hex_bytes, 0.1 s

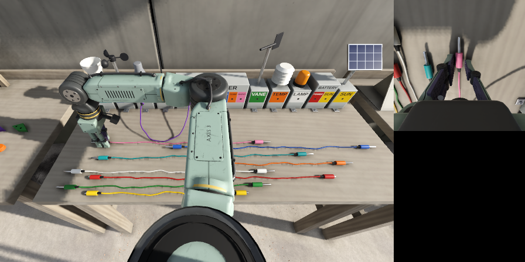R -357 543 403, -11 99 1, 0 -1 100, 23. Base. Head 0 50. Camera 564, 0 77 64, 100 0 0

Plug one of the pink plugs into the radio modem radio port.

8007FD80C800800800FFF800800800800800
